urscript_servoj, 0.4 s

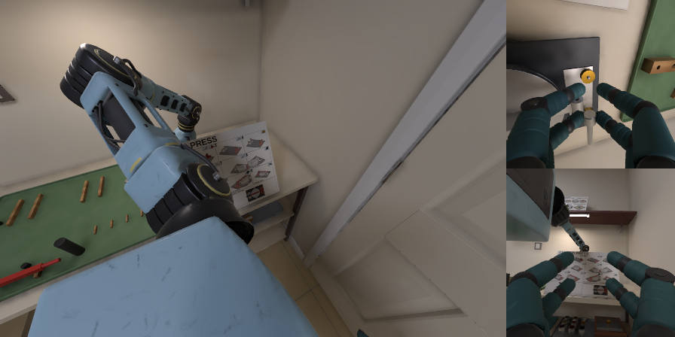R joints 54 52 -120 107 27 73 96, 243 -41 970, -7 86 51, 100 5 6, 36, tips 19 -26 131, 19 26 131, -19 26 131, -19 -27 131. L joints 38 123 -87 86 -75 63 144, 67 714 928, -34 12 -93, -94 -5 34, 11, tips 19 14 131, 19 -14 131, -19 -14 129, -19 12 129. Torso joints 711. Base. Head 63 46. Camera 87 73 1413, 32 62 -72, 89 -45 0
servoj([0.9370, 0.9159, -2.0925, 1.8692, 0.4742, 1.2764, 1.6772]) # right
rq_move(172) # right
set_thumb([0.019, -0.026, 0.131]) # right
set_index([0.019, 0.026, 0.131]) # right
set_middle([-0.019, 0.026, 0.131]) # right
set_ring([-0.019, -0.027, 0.131]) # right
servoj([0.6565, 2.1536, -1.5188, 1.4992, -1.3164, 1.1076, 2.5187]) # left
rq_move(229) # left
set_thumb([0.019, 0.014, 0.131]) # left
set_index([0.019, -0.014, 0.131]) # left
set_middle([-0.019, -0.014, 0.129]) # left
set_ring([-0.019, 0.012, 0.129]) # left
set_torso([0.711])
set_base([0.000, 0.000, 0.0000])
set_head([1.1009, 0.7984])

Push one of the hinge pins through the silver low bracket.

servoj([0.9370, 0.9160, -2.0924, 1.8689, 0.4741, 1.2773, 1.6776]) # right
rq_move(171) # right
servoj([0.6231, 2.1491, -1.5493, 1.6401, -1.3644, 1.0259, 2.6597]) # left
rq_move(228) # left
set_middle([-0.019, 0.002, 0.121]) # left
set_ring([-0.019, -0.003, 0.121]) # left
set_base([0.000, 0.000, -0.0003])
